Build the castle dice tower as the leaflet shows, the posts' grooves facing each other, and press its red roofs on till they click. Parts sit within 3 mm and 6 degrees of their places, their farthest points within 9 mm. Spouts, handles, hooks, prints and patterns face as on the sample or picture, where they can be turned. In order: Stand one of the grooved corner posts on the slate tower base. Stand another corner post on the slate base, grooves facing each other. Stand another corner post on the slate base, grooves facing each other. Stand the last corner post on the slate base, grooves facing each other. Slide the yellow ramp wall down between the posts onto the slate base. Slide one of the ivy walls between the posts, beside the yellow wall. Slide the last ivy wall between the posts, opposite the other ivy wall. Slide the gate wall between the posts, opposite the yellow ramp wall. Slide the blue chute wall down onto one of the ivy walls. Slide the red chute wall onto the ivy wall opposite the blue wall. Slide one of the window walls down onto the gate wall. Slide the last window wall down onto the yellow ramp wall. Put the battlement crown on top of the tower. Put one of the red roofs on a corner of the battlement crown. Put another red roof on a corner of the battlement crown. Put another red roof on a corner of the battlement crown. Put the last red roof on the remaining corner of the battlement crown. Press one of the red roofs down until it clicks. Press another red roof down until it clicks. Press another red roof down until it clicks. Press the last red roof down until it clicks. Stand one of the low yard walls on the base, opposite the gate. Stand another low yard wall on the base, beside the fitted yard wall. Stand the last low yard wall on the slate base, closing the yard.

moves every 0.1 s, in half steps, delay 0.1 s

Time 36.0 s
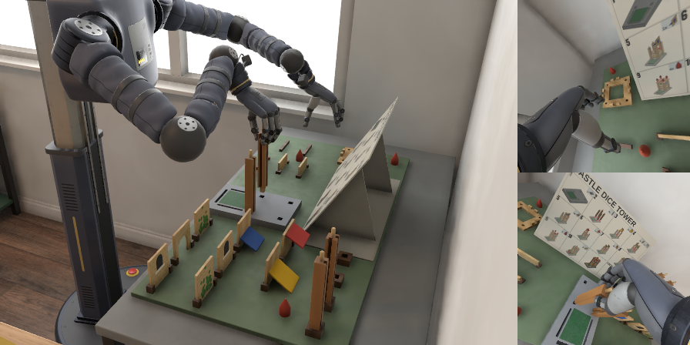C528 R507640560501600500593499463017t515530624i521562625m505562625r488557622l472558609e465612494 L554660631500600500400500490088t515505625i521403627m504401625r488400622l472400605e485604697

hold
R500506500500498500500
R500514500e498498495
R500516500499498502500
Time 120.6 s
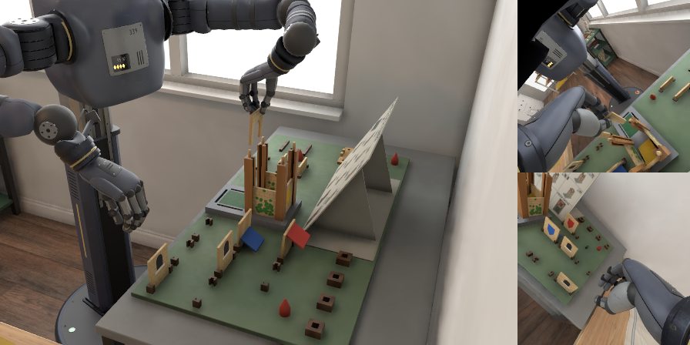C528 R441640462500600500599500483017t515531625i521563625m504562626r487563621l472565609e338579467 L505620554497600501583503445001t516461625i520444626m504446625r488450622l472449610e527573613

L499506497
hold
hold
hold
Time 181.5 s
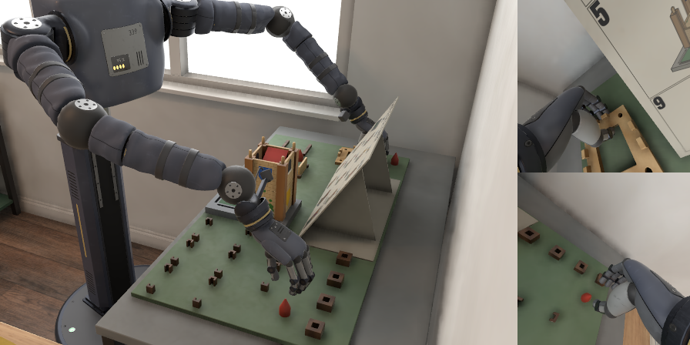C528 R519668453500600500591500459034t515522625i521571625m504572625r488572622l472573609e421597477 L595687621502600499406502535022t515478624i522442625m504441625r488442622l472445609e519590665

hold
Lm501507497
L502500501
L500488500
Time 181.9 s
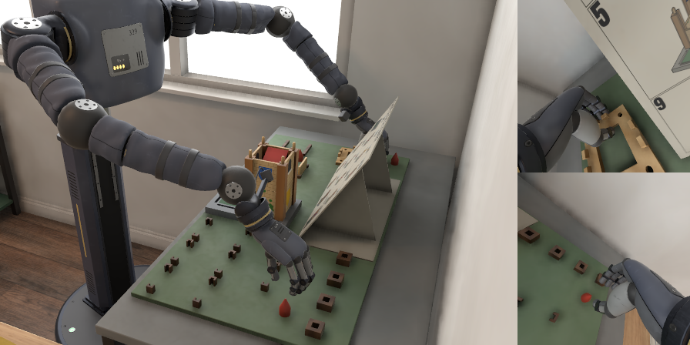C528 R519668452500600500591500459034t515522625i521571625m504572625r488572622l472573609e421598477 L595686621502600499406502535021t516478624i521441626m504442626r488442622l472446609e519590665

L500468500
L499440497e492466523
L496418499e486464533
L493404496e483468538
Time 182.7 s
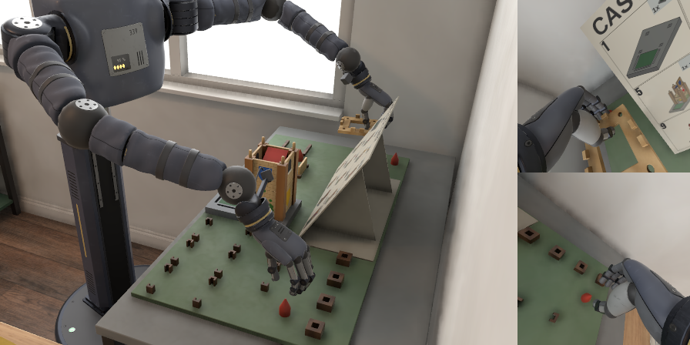C528 R519668453500600500591500459034t515522625i521571625m504572625r488572622l472573609e422597477 L594651619502600499406503535021t516478625i521441626m504442626r488442622l472446609e512579678

L489396488
L477410475
L461430459
L445462439
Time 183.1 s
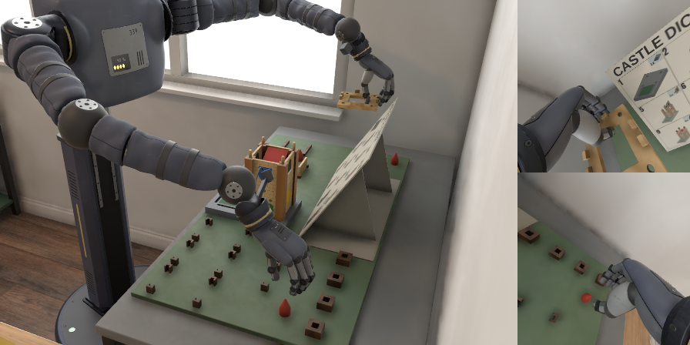C528 R519668453500600500591500459034t515522625i521571625m504572625r488572622l472573609e422597477 L588632614502600499406503535021t516478625i520441626m504442626r488443622l472446609e509577681

L433490424502502501500
L427502418t499472491i500516494e515490475
L427504418
L429502418499500502500
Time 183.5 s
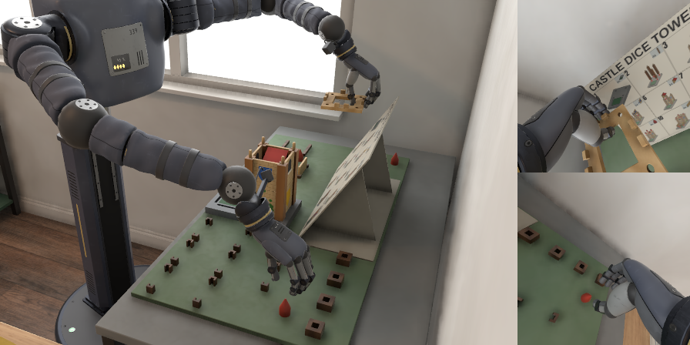C528 R519668452500600500591500459034t515522625i521571625m504572625r488572622l472573609e422597477 L571631594502600500407502535021t515478625i520441626m504442626r488442622l472446609e512575677

L428504420
L428502420
L426502420e530486443
L426502420501502503500
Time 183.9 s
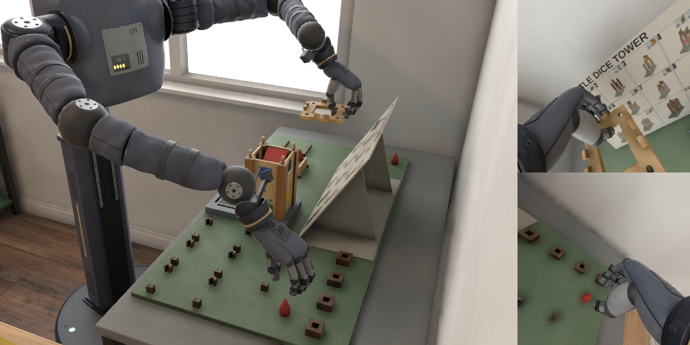C528 R519668453500600500591500459034t515522625i521571625m504572625r488572622l472573609e422597477 L557631578502600499406502535021t515478625i521441626m504442626r488442622l472446609e519574667

L426502420
L426502420
L428502420
L428502420e521488408
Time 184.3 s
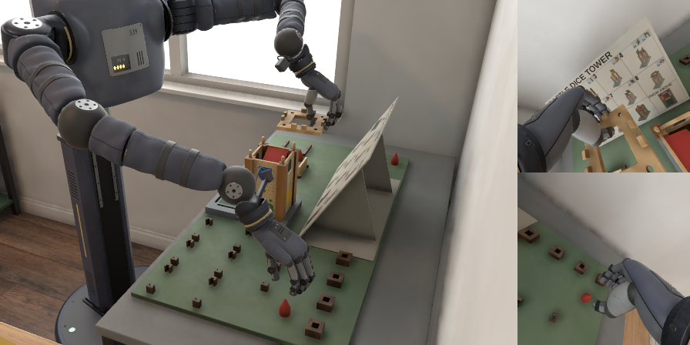C528 R519668452500600500591500459034t515522625i521571625m504572625r488572622l472573609e422597477 L541632560501600500407501536021t515478625i521441626m504442626r488442622l472446609e525572649

L428502420e516488404
L432500426e509494406
L440502435499502502500e502498414
L457502453t498472491
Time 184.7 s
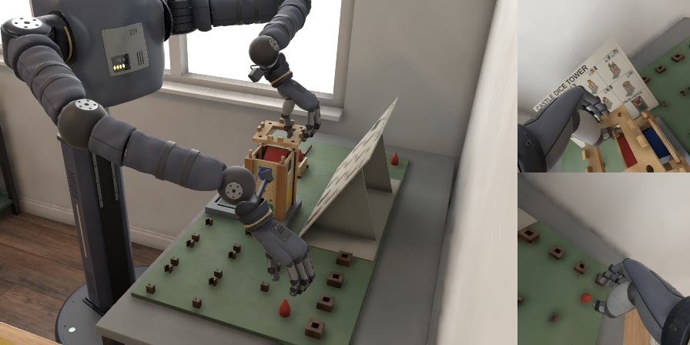C528 R519668452500600500591500459034t515522625i521571625m504572625r488572622l472573609e422597477 L525633542500600500407500537021t515478625i521441626m504442626r488442622l472446609e528570629

L474500472
L489498490
L496498499
hold
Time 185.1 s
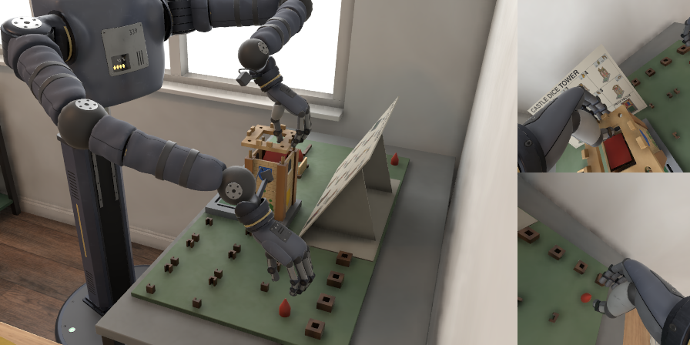C528 R519668452500600500591500459034t515522625i521571625m504572625r488572622l472573609e422597477 L523632539500600500407500537021t514478624i521441626m504441626r488442622l472446609e528571624

L500500500
hold
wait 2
L503506499500502500500
L505512498501504498500
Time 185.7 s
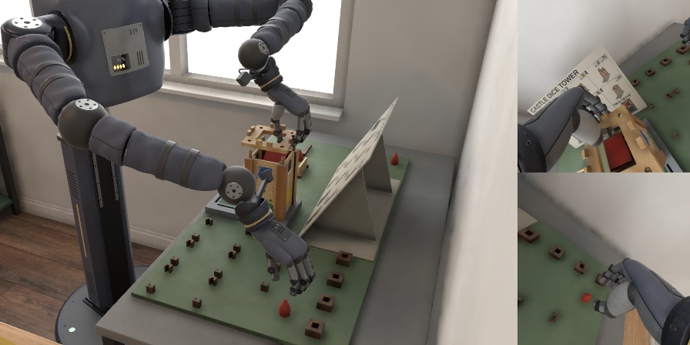C528 R519668452500600500591500459034t515522625i521571625m504572625r488572622l472573609e422597477 L523634539500600500407500538021t514478624i521441626m504441626r488442622l472446609e528571624

L505514498501504498500
L501512498498504499500
L500508500
L500504500
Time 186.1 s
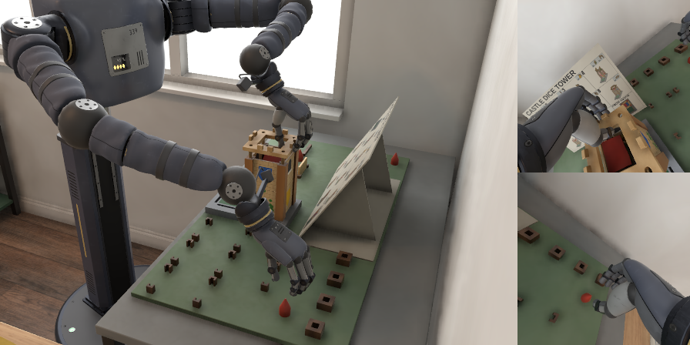C528 R519668452500600500591500459034t515522625i521571625m504572625r488572622l472573609e422597477 L524636539501600499408501540021t514478624i521441626m504441626r488442622l472446609e528573624

L500504500
L500504500
L500504500
L500504500
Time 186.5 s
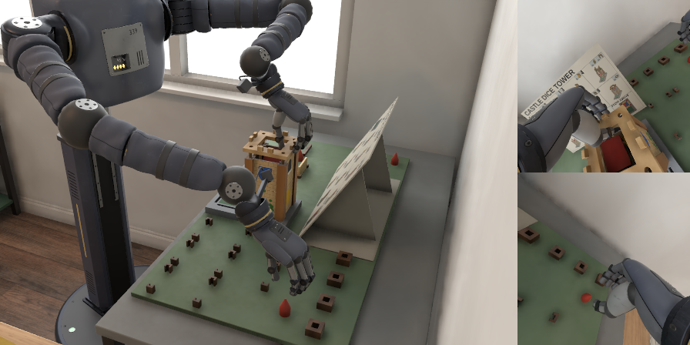C528 R519668452500600500591500459034t515522625i521571625m504572625r488572622l472573609e422597477 L524637539501600499408501540021t514478624i521441626m504441626r488442622l472446609e528573624

L500506500
L500510500
hold
hold
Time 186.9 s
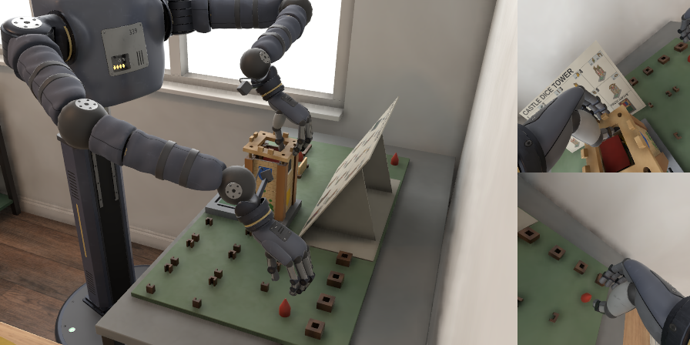C528 R519668452500600500591500459034t515522625i521571625m504572625r488572622l472573609e422597477 L524638539501600499408501540021t514477624i521441626m504441626r488441623l472446609e528574624

Lt500473492r500506497
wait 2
L500494500
L500486500
L500484500
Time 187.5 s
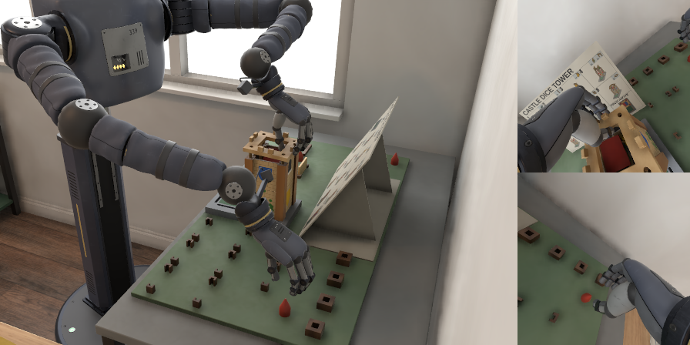C528 R519668452500600500591500459034t515522625i521571625m504572625r488572622l472573609e422597477 L524637539500600499408501540021t514477624i521441626m504441626r487441622l472446609e528573624

L500486500
L498490499
hold
hold
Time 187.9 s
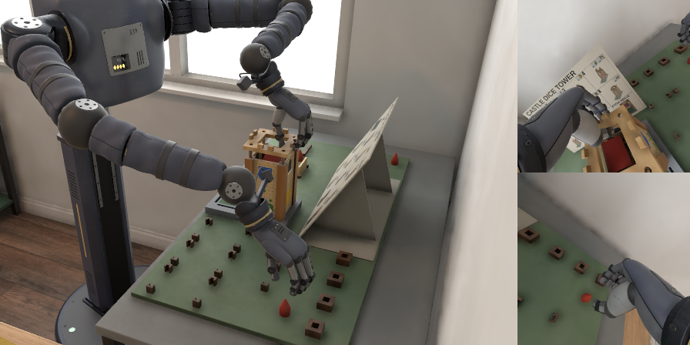C528 R519668452500600500591500459034t515522625i521571625m504572625r488572622l472573609e422597477 L524635539501600499408501540021t514477624i521441626m504441626r487442622l472446609e528573624

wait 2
L499502502
L499504502501502498500
L499504502
L498504499498500499500
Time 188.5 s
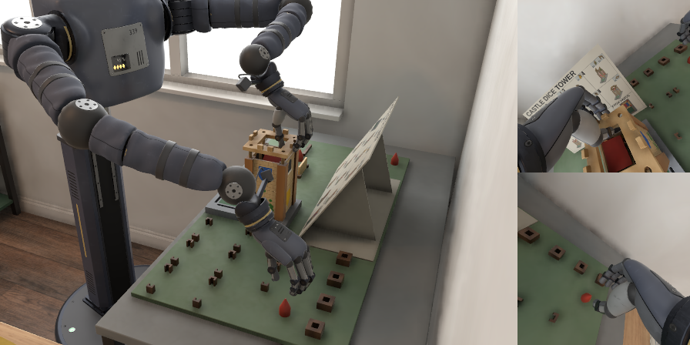C528 R519668452500600500591500459034t515522625i521571625m504572625r488572622l472573609e422597477 L524636539502600499409502541021t514477624i521441626m504441626r487442622l472446609e528573624

L498504499
L500504500
L500504500
L500504500
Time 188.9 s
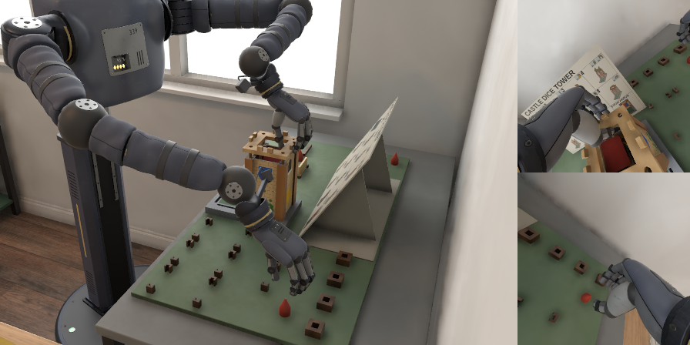C528 R519668452500600500591500459034t515522625i521571625m504572625r488572622l472573609e422597477 L524637539502600498409502540021t514477624i521441626m504441626r487442622l472446609e528574624

L500506500
L500510500e499496496
Le499494496
hold
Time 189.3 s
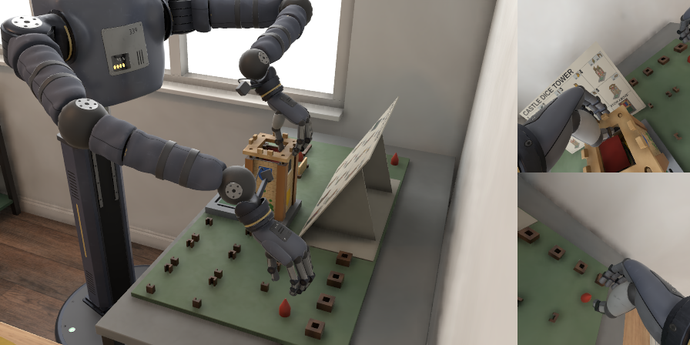C528 R519668452500600500591500459034t515522625i521571625m504572625r488572622l472573609e422597478 L524638539502600498408502540021t514477624i521441626m504441626r487442622l472446609e528573624

hold
hold
L499504502
L499508502
L500510500
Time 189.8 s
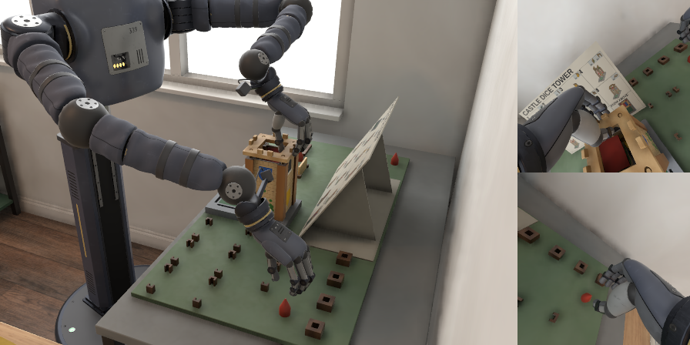C528 R519668452500600500591500459034t515522625i521571625m504572625r488572622l472573609e422597478 L524639539502600498409502540021t514477624i521441626m504441626r487442622l472446609e528574624

L500508500
L499506502
L497506501500498500500t500479495i500512496m500506498r501504499
L498504499t500493499i500504499m500502499r500501500
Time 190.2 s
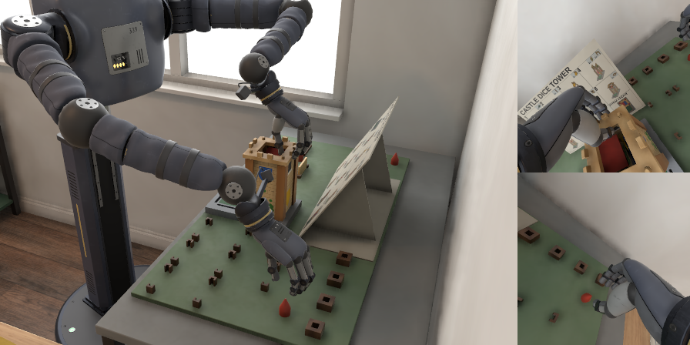C528 R519668452500600500591500459034t515522625i521571625m504572625r488572622l472573609e422597478 L524641539502600498408502540021t514478624i521441626m504441626r487442622l472446609e528575624

Lt500501500i500499500m500499500r500499500l500499500
L500500500t500502500i499498500m500498500r500498500l500497500
Lt500502500i500497500m500497500r500497500l500496500
Lt500503500i500496500m500496500r500496500l500495500
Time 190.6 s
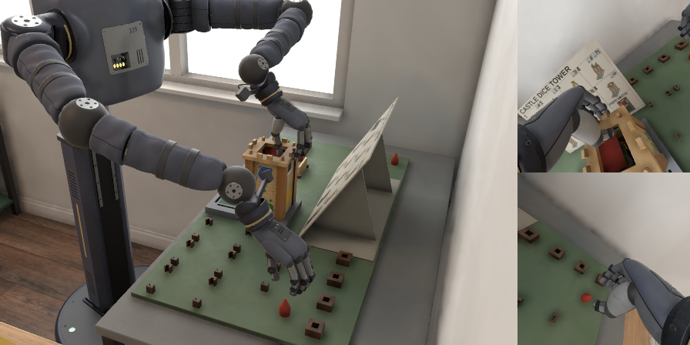C528 R519668452500600500591500459034t515522625i521571625m504572625r488572622l472573609e422597478 L524641539502600498408502540026t514480625i520439626m504439626r487440622l472444609e528575623

Lt500506499i500487499m500488499r500491499l501487500
Lt501502499i500489499r500491499l500484500
Lt501497500r500491500
Ll500493500
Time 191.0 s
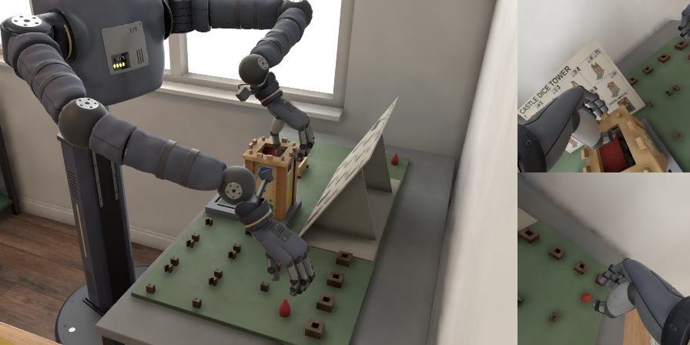C528 R519668452500600500591500459034t515522625i521571625m504572625r488572622l472573609e422597478 L524641539502600498408502540041t515484624i521428625m504428625r487430621l473429610e528575623

hold
Lt500498500
hold
hold
L500484500
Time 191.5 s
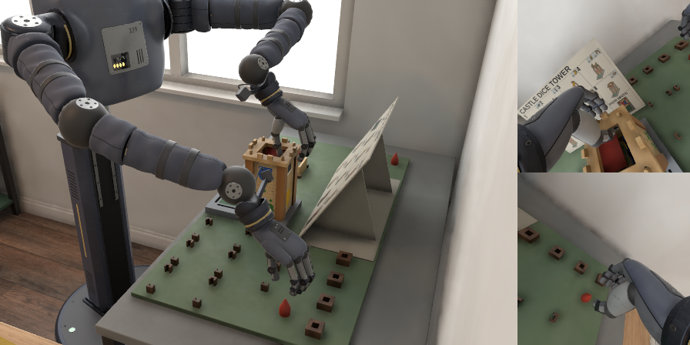C528 R519668452500600500591500459034t515522625i521571625m504572625r488572622l472573609e422597478 L524641539502600498408502539038t515480624i521427625m504427625r487427622l473425610e528575623

L499466504
L502454520i500501500
L505452540502502501500t500498500i500502500m500502500r501501500l500501500
L513470568t500495499m500501500
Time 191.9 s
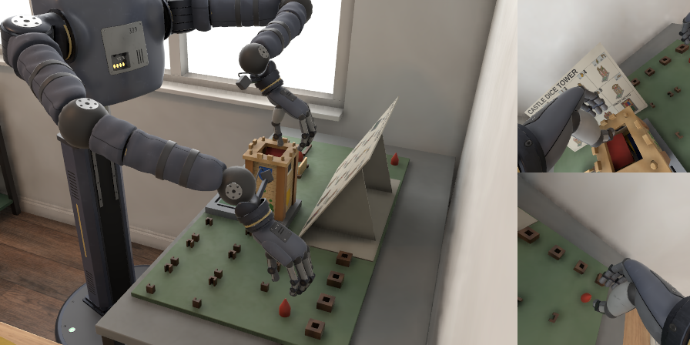C528 R519668452500600500591500459034t515522625i521571625m504572625r488572622l472573609e422597478 L525631545502600499408502540036t515479624i521428625m504428625r488427622l473425610e528571629

L519494591500502500500t500499500m500501500r500501500e492498603
L525508600500504500500t500495499i500502500m500501500e483504612
L529514599t500501500i501500500e474512618
Re498494499 L535518596e467518615
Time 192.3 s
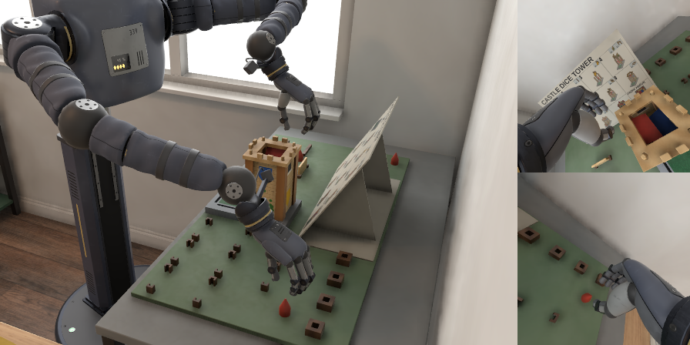C528 R519668453500600500591500460034t515522625i521571625m504572625r488572622l472573609e421598477 L529633564502600499409502542031t515475624i521429625m504429625r487428622l473426610e524572653

L538522593502502501500i500499500e458518610
L540522592502504501500e450518603
L547522590e444518595
L555524587499502502500
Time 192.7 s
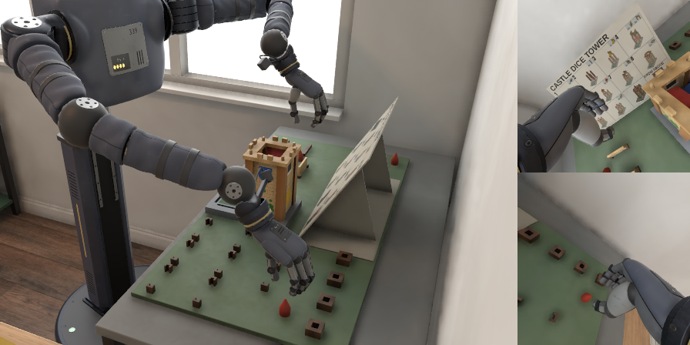C528 R519668452500600500591500459034t515522625i521571625m504572625r488572622l472573609e422597477 L538638585501600499410502544033t515477624i521429625m504429625r487428622l473426610e513576676

L561524580499504502500
L568522572
L575522566503502499500
L582524558502504501500
